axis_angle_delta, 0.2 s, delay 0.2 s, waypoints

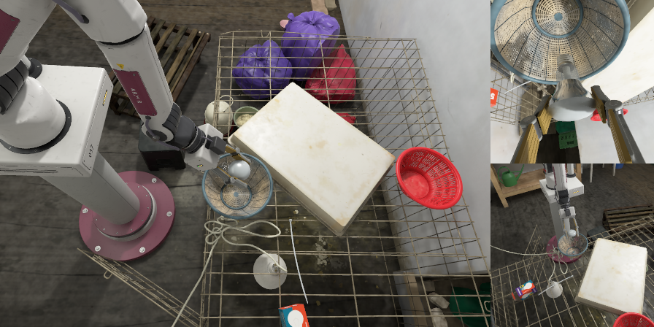R 546 -80 800, 67 -10 -73, 15 99 0, 60. Camera 494 -389 1510, 8 43 -90, 100 -1 8

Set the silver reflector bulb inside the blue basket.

position: 0.0 -0.1 -4.9; rotation: 0.99 -0.08 0.13 0.6; gripper: 5.7
